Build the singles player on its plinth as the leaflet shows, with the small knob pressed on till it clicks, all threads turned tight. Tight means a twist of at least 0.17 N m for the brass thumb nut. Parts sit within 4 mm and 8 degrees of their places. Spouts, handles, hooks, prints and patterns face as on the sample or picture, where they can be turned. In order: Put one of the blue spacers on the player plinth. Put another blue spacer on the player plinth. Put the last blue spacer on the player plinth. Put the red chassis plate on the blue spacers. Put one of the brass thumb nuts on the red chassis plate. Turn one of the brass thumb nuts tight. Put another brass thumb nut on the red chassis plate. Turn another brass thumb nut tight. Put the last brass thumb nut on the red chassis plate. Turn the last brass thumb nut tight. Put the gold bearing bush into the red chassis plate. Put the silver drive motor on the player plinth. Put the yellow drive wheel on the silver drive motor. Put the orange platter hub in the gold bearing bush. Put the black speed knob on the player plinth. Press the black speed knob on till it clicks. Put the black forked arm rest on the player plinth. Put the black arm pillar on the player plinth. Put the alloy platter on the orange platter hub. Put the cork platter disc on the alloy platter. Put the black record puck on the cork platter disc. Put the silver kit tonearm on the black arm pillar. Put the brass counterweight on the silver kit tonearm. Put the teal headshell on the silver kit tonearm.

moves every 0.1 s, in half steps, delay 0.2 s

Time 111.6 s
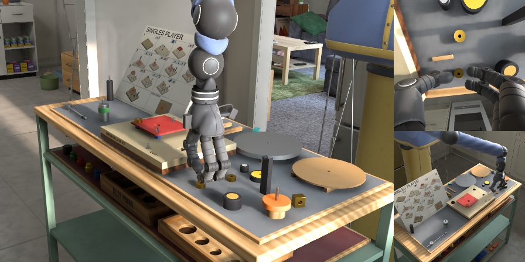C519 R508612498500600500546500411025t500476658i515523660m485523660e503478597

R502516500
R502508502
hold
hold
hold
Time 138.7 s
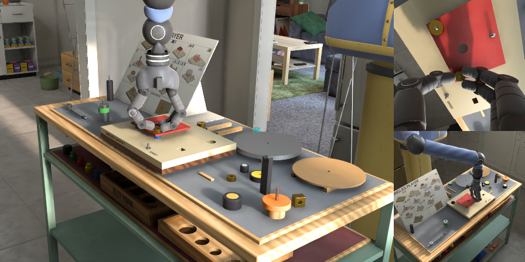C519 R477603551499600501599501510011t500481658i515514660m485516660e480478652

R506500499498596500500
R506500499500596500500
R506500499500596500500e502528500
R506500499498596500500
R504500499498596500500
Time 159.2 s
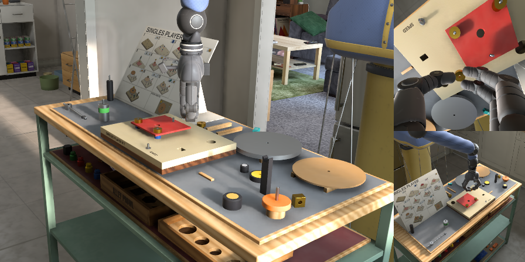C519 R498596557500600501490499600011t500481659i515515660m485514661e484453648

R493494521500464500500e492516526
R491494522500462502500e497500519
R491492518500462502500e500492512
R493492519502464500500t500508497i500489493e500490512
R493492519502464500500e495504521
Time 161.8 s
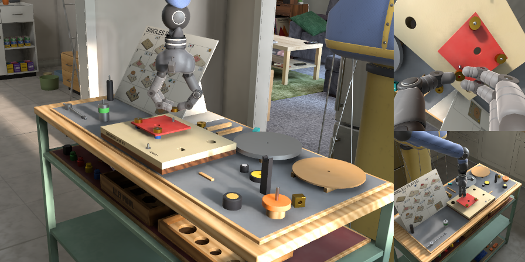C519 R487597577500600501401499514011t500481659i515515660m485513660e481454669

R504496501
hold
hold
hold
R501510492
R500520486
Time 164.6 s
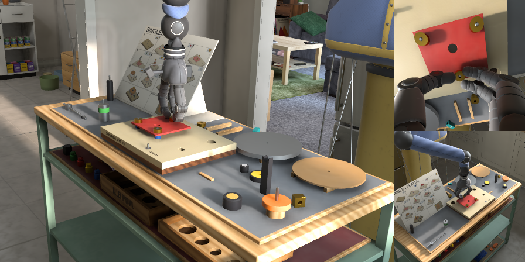C519 R487603575499600501472499596011t500481659i515515660m485513660e479468670

R504498499500598502500e497526509
R504498501500598502500
R504498501500598500500
R504498501500600500500e499526506
R504498501500598502500
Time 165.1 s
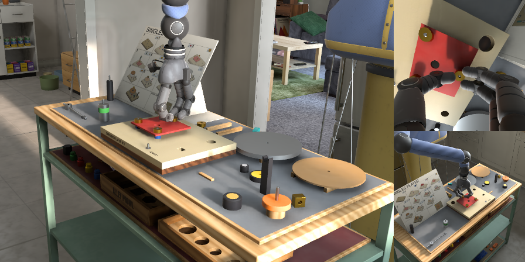C519 R487603574499600501561500579011t500481659i515515660m485513660e478474673

R504498501500596502500
R504498501500596500500
R504498501500596500500e499518504
R504498501500594502500
R506500501500594502500
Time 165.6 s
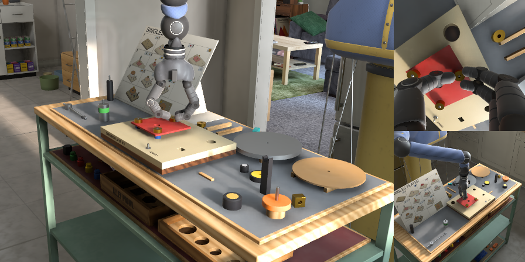C519 R487603574500600501600500499011t500480659i515514660m485512660e478480675

R506500501500594500500
R504500501500594500500
R506500501500594500500e500516502
R507500503498594500500
R506500501500594500500
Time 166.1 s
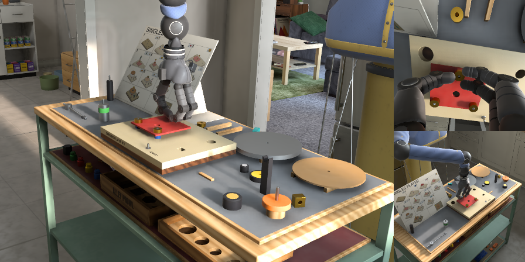C519 R487603574499600501562501422011t500480659i515514660m485513661e478485676

R507500503500594500500e501520504
R506500501500594502500
R506500501500594502500
R506500501500594500500e501516506
R506500501498594500500
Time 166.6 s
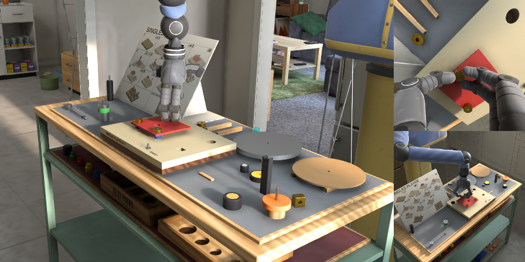C519 R487603574499600501477501403011t500480659i515515660m485513661e478489677

R506500501498588500500
R506500501500558500500
R506500501500522500500
hold
hold
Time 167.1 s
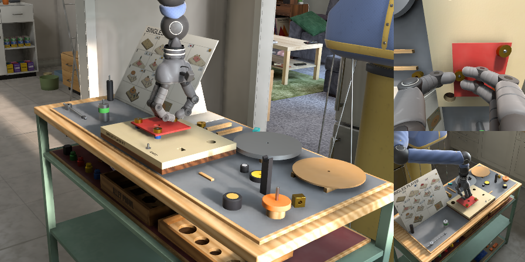C519 R487603574500600501416500446011t500481659i515515660m485513661e478493678

R506500499500496500500t500507497i500491495m500495497e499490496
R506500499502492500500t500503499i500496498m500498499e499482492
R506500499502486500500t500499500i500501500m500501500e499488496
R506500499500476500500t500498500i500502500m500502500
R504500499500448500500t500496500i500503500m500503500
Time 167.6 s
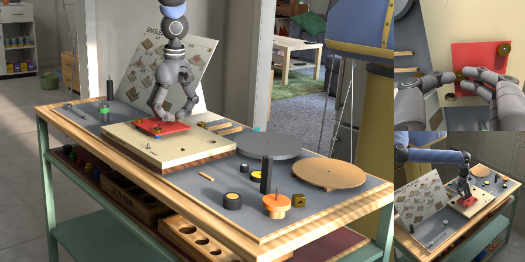C519 R487603575500600501416500446011t500481659i515515660m485513661e478491678

R504498499500418500500t500496500i500504500m500504500
R504496499500406500500t500497500i500503500e499486494
R504496499500406500500t500499500m500503500
R504496497500406500500t500501500e499482494
R504498499502406500500m500504500
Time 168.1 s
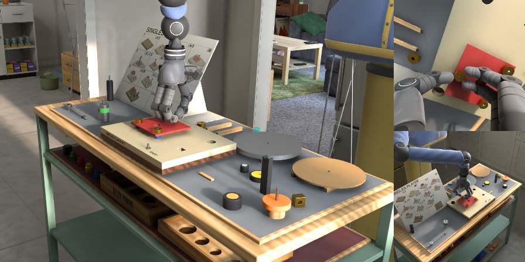C519 R487603575499600501456501410019t500477659i515519660m485517660e478488677

R502496500502406500500m500502500
R502496500500406498500t500501500e497484496
R502498500500406498500
R502496500500406500500
R502496500500406500500t500501499e501486494
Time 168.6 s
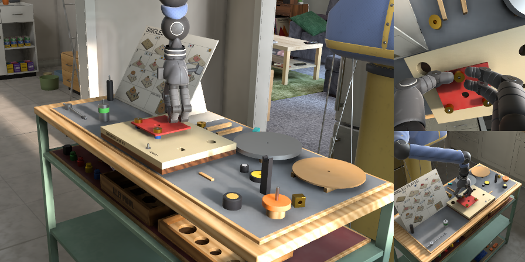C519 R487603574500600501543501410020t500477659i515520660m485520660e478483676

R504498499500406500500
R504498499500406500500e501480492
R504498499500406500500
R504496497500406500500
R504498499502406500500
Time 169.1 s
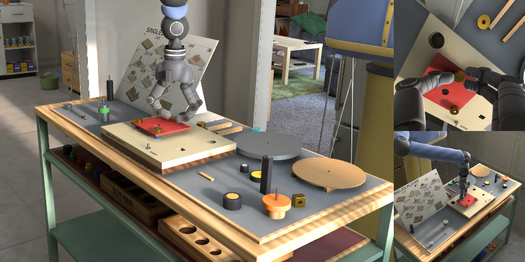C519 R487603575500600501597500477020t500478658i515520660m485520660e478478674

R504496499500404500500e502480490
R504496497500402500500t500501501
R504496499500402500500
R504496499500402500500e502480490
R504498501502402500500
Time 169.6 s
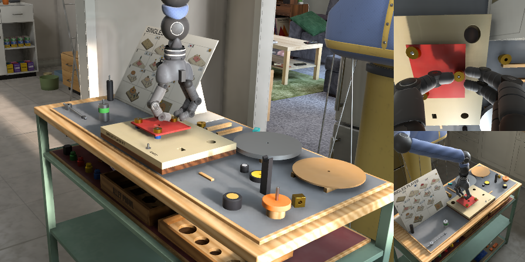C519 R487603575499600501578500563020t500478658i515520660m485520660e478472672

R502496500500400500500
R502498500500402500500e503476491
R502496500500402500500t500500499
R504496499502402500500
R504498501502402500500
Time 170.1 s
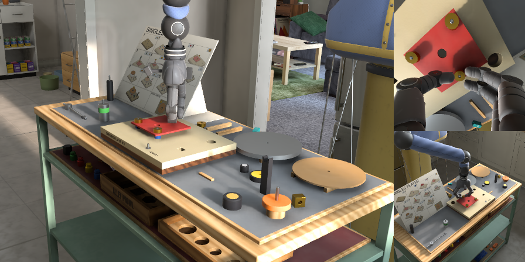C519 R487603574499600501495499600019t500479659i515520660m485520660e479466669

R502496500500402500500e504474489
R502496500500404498500
R504496499500402498500
R504498499500404500500
R502498500500440500500
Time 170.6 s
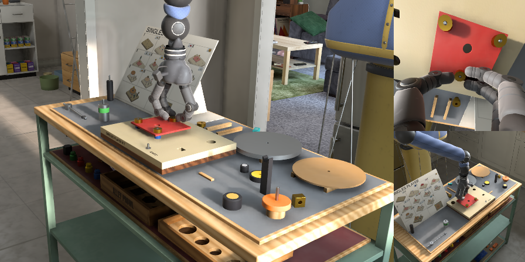C519 R487603575500600501417499556019t500479658i515520660m485520660e480458666

R502496498500478500500
hold
hold
R504496501500504500500t500503500i500497500m500496499
R504496501500506500500t500505500i500495500m500494499
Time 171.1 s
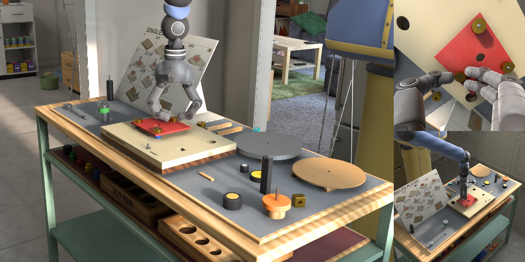C519 R487603574500600501401500512019t500479658i515520660m485520660e481455664

R502498500500512502500m500495500
R502498500500524502500t500500501i500495500m500495500e499506496
R502498500500554500500t500500499i500499499m500499499
R502498500500582500500t500504498i500497498m500497498
R504498499500596500500t500507496i500495497m500494496
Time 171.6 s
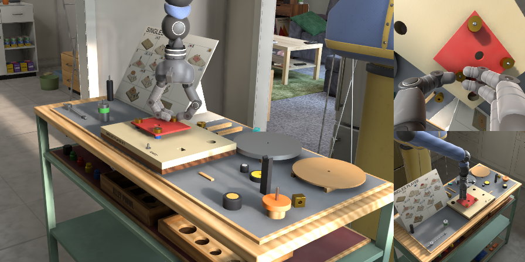C519 R487603575499600501403499523012t500482659i515516660m485516661e481456664

R504498499500600500500t500508495i500494497m500494496e494530513
R504498501500600502500t500509496i500493497m500492496
R504498501500598502500
R504498501500598500500e495530517
R505498503498598500500
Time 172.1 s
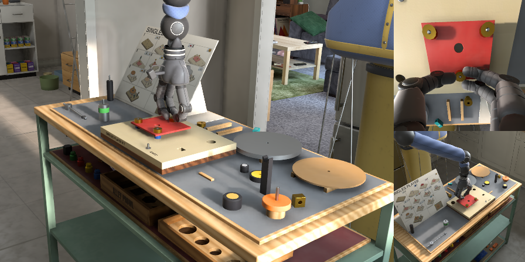C519 R487603574500600501454499589011t500482658i515516660m485516660e479462667

R507498503500600502500
R507498503500600502500e497524509
R506500501500598500500
R506500501500598500500
R507500503500598500500e497526509
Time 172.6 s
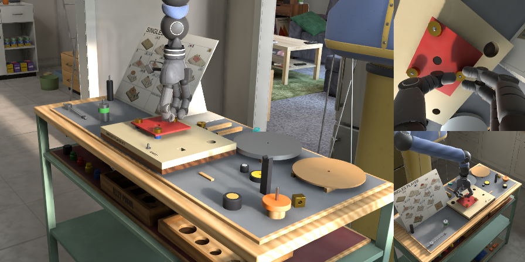C519 R487603574499600501545500589011t500482659i515515660m485515660e478469671

R509500503500598500500
R508500501500598500500
R508500501500596502500e499524504
R508500501500594502500
R508500501500592500500
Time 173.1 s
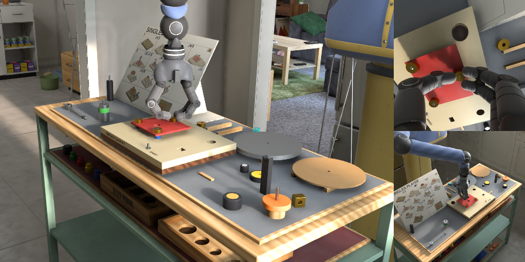C519 R487603574500600501599500517011t500482659i515515660m485515660e478476674

R508500501500594500500
R508500501500594500500e499520504
R508500499498594500500e499518506
R508500499498594502500
R506500499500594500500
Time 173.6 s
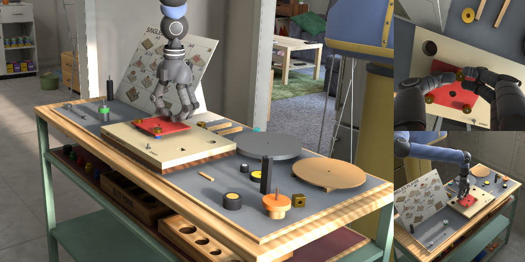C519 R487603575500600501575501434011t500482659i515515660m485515660e478481675

R506500499500594500500e500522502
R506500499500594500500
R506500499500594500500
R506500499500594502500e501520506
R506500499500592502500
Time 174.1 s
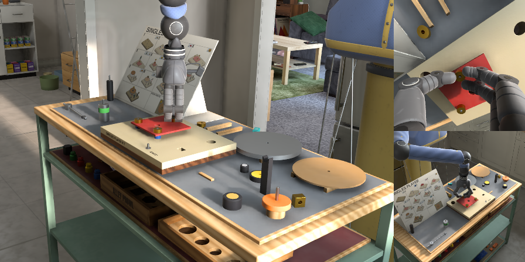C519 R487603575500600501496501400011t500482659i515515660m485515660e478486676

R504500499500594502500
R504500499498590500500e501516504
R504500499498558500500
R504500499500522500500
hold
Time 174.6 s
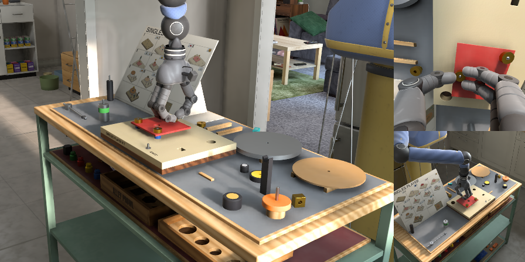C519 R487603575500600501420500440011t500482659i515515660m485515660e478490678

hold
R504500499500496500500t500507496i500495497m500494496e500494498
R504500499500492500500t500503499i500498499m500498499e499488496
R504500499500486500500t500499500i500501500m500501500e500492498
R502498500500476500500t500498500i500502500m500502500
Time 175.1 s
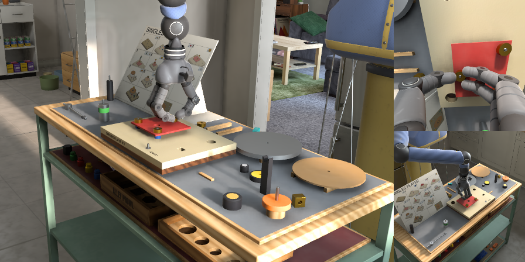C519 R487603575500600501415500447011t500482659i515515660m485515660e478490677

R502498500500448500500t500496500i500503500m500504500
R502498498500420500500t500496500i500503500e499488494
R504498497500408500500
R504496499500406500500
R502496502500406500500i500501500e499482496
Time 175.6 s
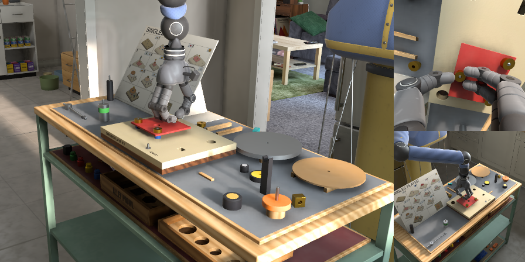C519 R487603574500600501441500419017t500479658i515518660m485519660e478487677

R502498502502406500500t500501500i500501500m500501500
R504496499502406500500
R504498499500406500500e498486498
R502496498500406500500
R502496500500406500500
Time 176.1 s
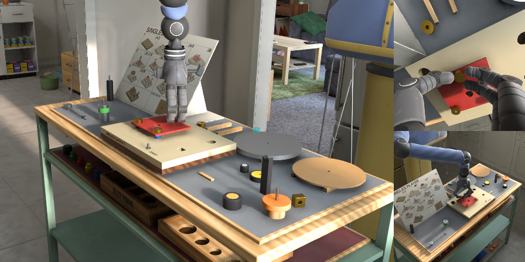C519 R487604575500600501527501404019t500478658i515520660m485520660e478482675

R504496499500406500500e501482494
R504496499500406500500
R504496497502406500500
R504498497502404500500e500482490
R504498497500404500500
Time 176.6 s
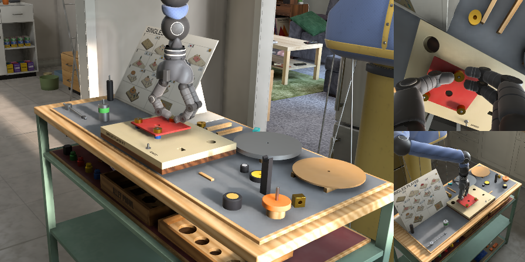C519 R487603575499600501592501461020t500478658i515520660m485520660e478476674

R502498500500402500500e501480494
R502498502500402500500t500501501
R504496499500400500500
R504498501502400500500e502482490
R504498499502402500500
